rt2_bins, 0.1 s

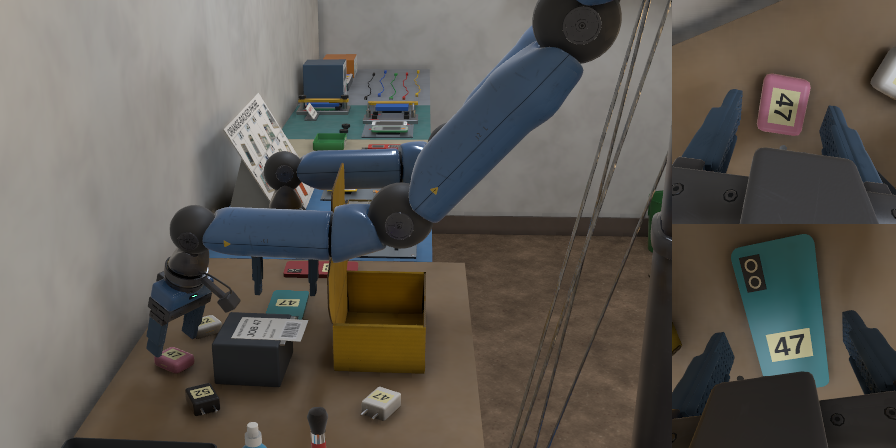R 585 37 50, -3 17 -99, 98 22 0, 94. L 693 286 55, 32 -12 -94, -34 -94 0, 68. Base. Camera 32 1414 715, 29 -89 -34, -95 -30 -2

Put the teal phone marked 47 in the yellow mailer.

0 128 128 124 128 128 128 0 128 128 128 128 128 128 71 128 128 128
